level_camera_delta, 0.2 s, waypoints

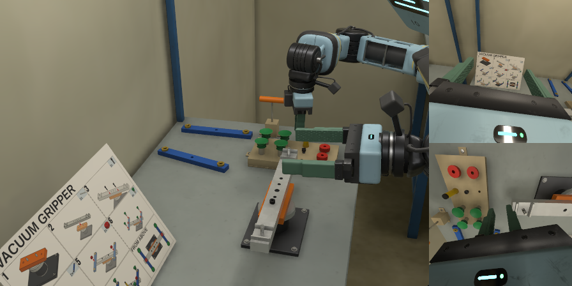R 201 655 1245, -3 100 1, -4 1 -100, 26. L 107 388 672, -95 8 29, 29 9 95, 110. Base. Camera 825, -2 48 88, 100 5 0

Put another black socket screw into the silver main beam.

R514514540500470498500 L500500500500500500500 B500500500
